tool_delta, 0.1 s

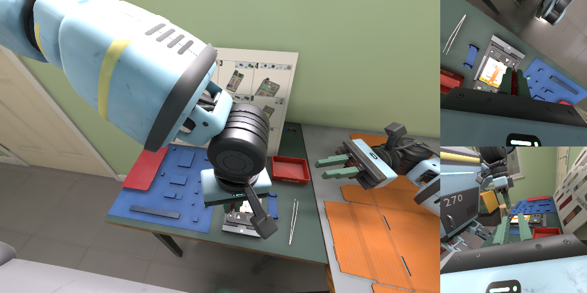R 239 328 220, -98 0 -18, -18 0 98, 20. L 25 364 148, 0 100 0, -99 0 -16, 10. Base. Head 9 49. Camera 439, 0 75 66, 100 0 0

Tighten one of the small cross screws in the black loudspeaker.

R500500500500500500500 L500500508500501514490 B500500500
